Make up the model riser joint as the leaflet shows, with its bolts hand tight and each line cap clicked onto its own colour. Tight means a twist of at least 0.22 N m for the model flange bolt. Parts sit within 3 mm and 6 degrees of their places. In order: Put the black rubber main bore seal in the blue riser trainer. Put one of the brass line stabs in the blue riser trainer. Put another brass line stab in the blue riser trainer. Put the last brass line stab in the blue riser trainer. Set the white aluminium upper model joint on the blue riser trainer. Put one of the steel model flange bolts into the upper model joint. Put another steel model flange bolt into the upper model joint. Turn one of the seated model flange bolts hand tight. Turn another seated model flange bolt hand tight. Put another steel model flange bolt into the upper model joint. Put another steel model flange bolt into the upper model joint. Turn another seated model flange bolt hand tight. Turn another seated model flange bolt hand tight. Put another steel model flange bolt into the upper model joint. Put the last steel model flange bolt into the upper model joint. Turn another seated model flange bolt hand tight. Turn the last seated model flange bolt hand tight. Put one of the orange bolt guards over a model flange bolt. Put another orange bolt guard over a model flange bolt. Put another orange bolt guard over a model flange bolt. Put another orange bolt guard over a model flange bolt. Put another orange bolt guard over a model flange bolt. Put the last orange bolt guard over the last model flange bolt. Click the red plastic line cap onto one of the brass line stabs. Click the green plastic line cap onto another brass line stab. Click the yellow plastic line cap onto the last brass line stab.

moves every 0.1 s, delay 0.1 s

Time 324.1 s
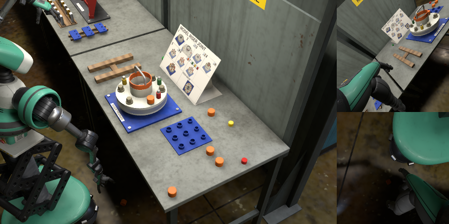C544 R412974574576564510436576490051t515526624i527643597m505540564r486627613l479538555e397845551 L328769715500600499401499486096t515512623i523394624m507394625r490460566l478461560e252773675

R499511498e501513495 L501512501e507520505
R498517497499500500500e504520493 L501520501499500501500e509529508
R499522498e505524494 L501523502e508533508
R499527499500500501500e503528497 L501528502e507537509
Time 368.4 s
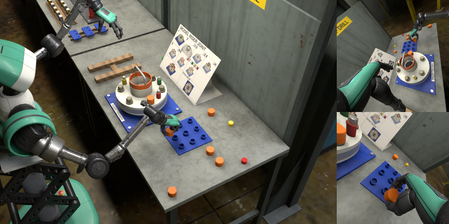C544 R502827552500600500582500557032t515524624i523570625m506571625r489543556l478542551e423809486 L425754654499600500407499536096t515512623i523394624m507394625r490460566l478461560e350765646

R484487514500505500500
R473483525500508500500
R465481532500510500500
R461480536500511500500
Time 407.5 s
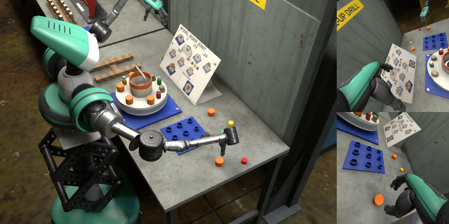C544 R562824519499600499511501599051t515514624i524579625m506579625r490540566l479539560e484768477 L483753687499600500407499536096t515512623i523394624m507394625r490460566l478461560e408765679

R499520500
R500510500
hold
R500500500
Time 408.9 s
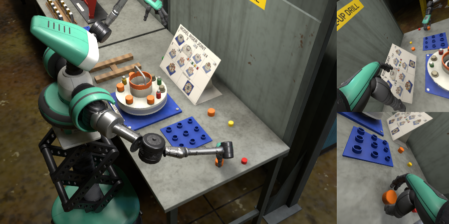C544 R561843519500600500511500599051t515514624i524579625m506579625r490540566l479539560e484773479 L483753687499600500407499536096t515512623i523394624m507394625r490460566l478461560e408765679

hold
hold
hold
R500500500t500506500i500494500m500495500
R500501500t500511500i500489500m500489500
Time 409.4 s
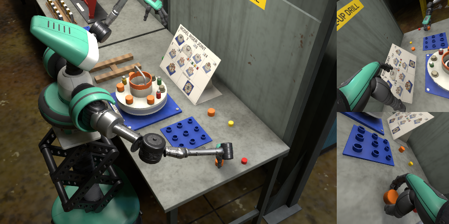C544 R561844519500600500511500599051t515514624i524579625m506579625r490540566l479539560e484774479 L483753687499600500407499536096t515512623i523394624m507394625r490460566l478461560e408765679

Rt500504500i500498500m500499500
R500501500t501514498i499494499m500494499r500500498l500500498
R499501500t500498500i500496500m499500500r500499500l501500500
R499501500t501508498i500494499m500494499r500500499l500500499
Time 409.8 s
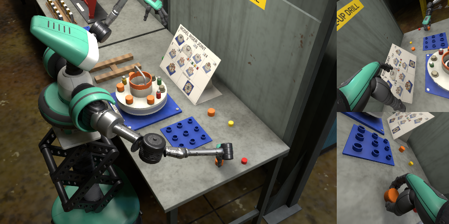C544 R561845519500600500511500599035t515523624i523572625m506573625r490540565l479539559e484774479 L483753687499600500407499536096t515512623i523394624m507394625r490460566l478461560e408765679

Rt502520495i499489498m500489497r500501498l500501498
R500499499t503532490i498486496m500486495r500500497l501500497
Rt503529490r500500497l501501497
R500498500t502528491i498485496m500485495r500500497
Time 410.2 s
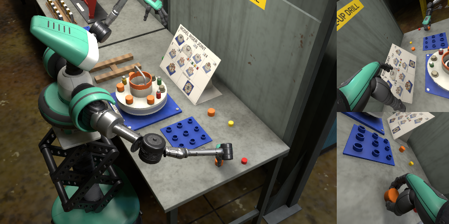C544 R561845519500600500511500599032t515524624i524570625m506571625r490540563l479539557e484774479 L483753687499600500407499536096t515512623i523394624m507394625r490460566l478461560e408765679

Rt502526492i498486497m500486496r500500497l500500498
R500497501t501524493i498487497m500487496r500500497l500500498
R498492503t501522494i498488497m500489497l500500498
R494485509500499500500t501519495i499490498m500490497r500501497l500501498
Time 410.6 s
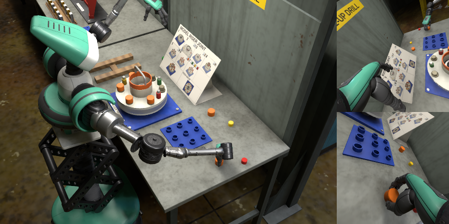C544 R561844519500600500511500599032t515524624i524570625m506571625r490540559l479540554e484774479 L483753687499600500407499536096t515512623i523394624m507394625r490460566l478461560e408765679

R485479524t501517496i499491498m500491497l500501498
R476475538500498500500t501515496i499492498
R470475546500497500500t501514497m500492498r499501499l500501499
R469476548501497500500l500501499
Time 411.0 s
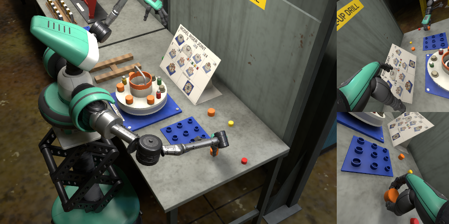C544 R553835531500600500509500600032t515523624i524570625m506571625r490541557l478541552e481771475 L483753687499600500407499536096t515512623i523394624m507394625r490460566l478461560e408765679

R469478548501497500500t501516496r500501499e497491496
R469478548500497500500
R468479548500497500500
R468479548501497500500
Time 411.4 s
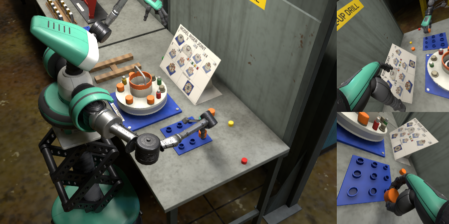C544 R540826551500600499504501600032t515523624i524569625m506571625r490542556l478542551e480767473 L483753687499600500407499536096t515512623i523394624m507394625r490460566l478461560e408765679

R469479548501497500500t502517496m500491497r499501500
R469479548500497500500
R468478549500497500500e513492518
R468479549501497501500e514490521
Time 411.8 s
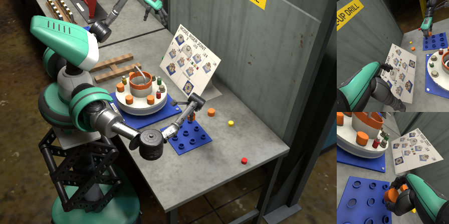C544 R527818572501600499500501600032t515523624i524569625m506571625r490543556l478542551e484766478 L483753687499600500407499536096t515512623i523394624m507394625r490460566l478461560e408765679

R469479548
R469479548501498500500
R468479548500497500500
R468479548500497500500e514489537
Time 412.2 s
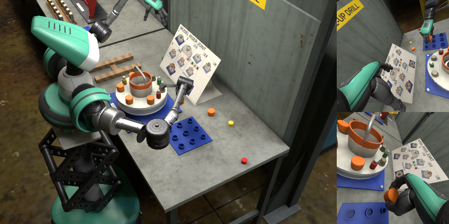C544 R513809592500600500496500600032t516523624i524569625m506571625r490543556l478542551e490762488 L483753687499600500407499536096t515512623i523394624m507394625r490460566l478461560e408765679

R468479548501497500500e512487539
R468479548501497500500e509485539
R468481548501497500500
R468481549501497499500
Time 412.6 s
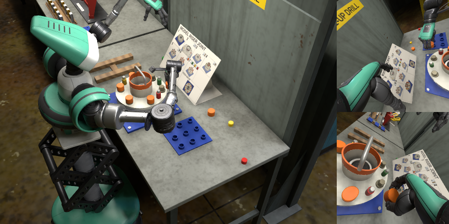C544 R500800613500600500492500600032t516523624i524569625m506571625r490543556l478542551e495757504 L483753687499600500407499536096t515512623i523394624m507394625r490460566l478461560e408765679

R467485549500497500500
R467488550501497500500e498487549
R467500549501497500500
R470511545
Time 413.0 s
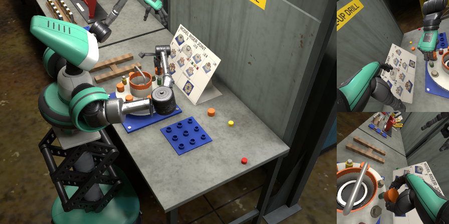C544 R486795634500600500487500599032t516523624i524569625m506571625r490543556l478542551e496752525 L483754687499600500407499536096t515512623i523394624m507394625r490460566l478461560e408765679

R478521533501498500500
R487527519
R494524508
R498515502t500518495i498491498
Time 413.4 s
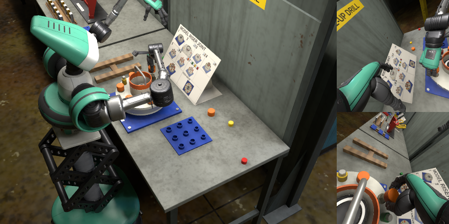C544 R478804647500600500485500599032t516523624i524569625m506571625r490543556l478542551e494754540 L483753687499600500407499536096t515512623i523394624m507394625r490460566l478461560e408765679

R499507500
hold
Rt501518496
hold
hold
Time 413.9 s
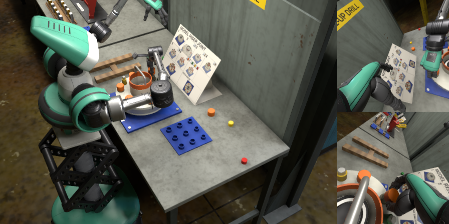C544 R478807647500600500485500599032t515523624i524570625m506571625r490543556l478542551e494756540 L483753687499600500407499536096t515512623i523394624m507394625r490460566l478461560e408765679

R501501499
R500503500
R500504500
R500505500
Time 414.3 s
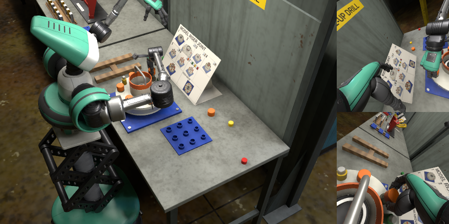C544 R478808647500600500485500599032t515523624i524569625m506571625r490543556l478542551e494757540 L483753687499600500407499536096t515512623i523394624m507394625r490460566l478461560e408765679

R500505500
R500505500e499497502
R500505500e499497502
R500504500e500501501
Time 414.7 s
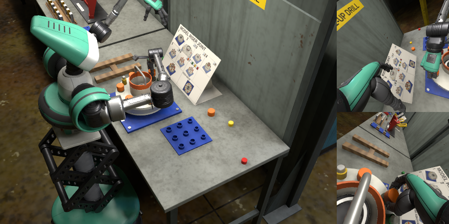C544 R478810647500600500485500599032t515523624i524569625m506571625r490543556l478542551e494757541 L483753687499600500407499536096t515512623i523394624m507394625r490460566l478461560e408765679

R499505500
R499505500
R500505500
R500505499
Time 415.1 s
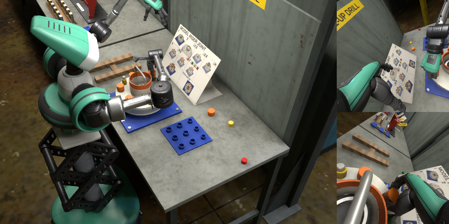C544 R478812647500600500485500599032t515523624i524569625m506571625r490543556l478542551e494758541 L483753687499600500407499536096t515512623i523394624m507394625r490460566l478461560e408765679

R499504499t502517496i499492498
R499505500
R499505500
R500505499
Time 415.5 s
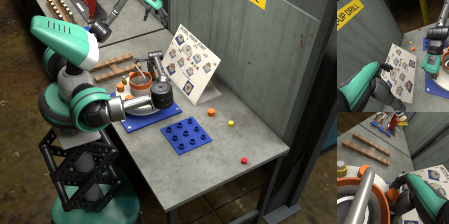C544 R478814647500600500485500599032t515523624i524569625m506571625r490543556l478542551e494759541 L483753687499600500407499536096t515512623i523394624m507394625r490460566l478461560e408765679

R500505499
R499505499
R499504500
hold
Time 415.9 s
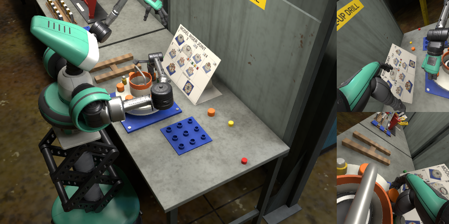C544 R478816647500600500485500599032t515523624i524569625m506571625r490543556l478542551e494760541 L483754687499600500407499536096t515512623i523394624m507394625r490460566l478461560e408765679

hold
Rt502513497i499494499m500493498
R499500499t501504499i500498499m500498499
R499499499t500499500i500501500m500501500
R500498500t500499500i500501500m500501500
R500494500t500498500i500502500m500501500
R501488499t500498500i500502500m500502500
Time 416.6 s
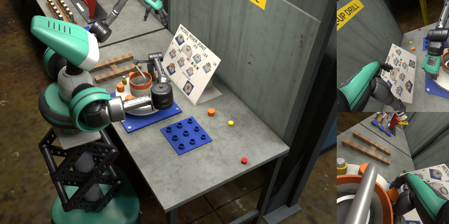C544 R478816647500600500485500599036t514521624i524571625m506573625r490543556l478542551e494760541 L483754687499600500407499536096t515512623i523394624m507394625r490460566l478461560e408765679

R506476496500501500500t500494500i500506500m500506500r500499501l500499501
R515468492500503500500t500493500i500507500m500507500r500498504
R530471484500507499500m500505500r500499503l501498505e503485482
R542481477500509500500m500502500r500499507l501499503e504488475
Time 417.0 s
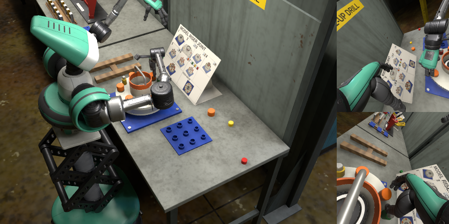C544 R482806645500600500488500599049t514515624i524578625m506579625r490541559l478541552e494757539 L483753687499600500407499536096t515512623i523394624m507394625r490460566l478461560e408765679

R549489473500510500500l501499506e505497473
R551494473499511500500t501500500r500499505e504502476
R551498473499511500500r500500502l500499504e503503478
R550499473500511500500r500500501e501499477
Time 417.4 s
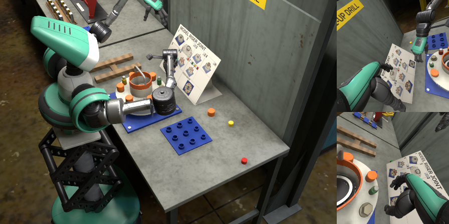C544 R503802634500600500503500600051t515514624i524579625m506580625r490540565l479539558e496755528 L483753687499600500407499536096t515512623i523394624m507394625r490460566l478461560e408765679

R549502472500511500500r500500501
R549502473500511499500
R550505473499510499500
R550507474499510500500
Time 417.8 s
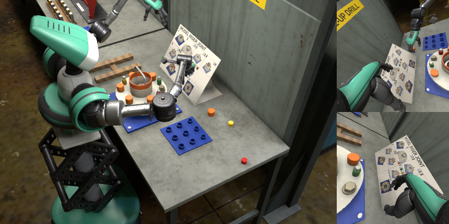C544 R524803622500600500519500598051t515514624i524579625m506580625r490540566l478539560e497756519 L483753687499600500407499536096t515512623i523394624m507394625r490460566l478461560e408765679

R548511474500511500500
R547515474500511499500e500505493
R545522475500510499500
R541529478500508500500
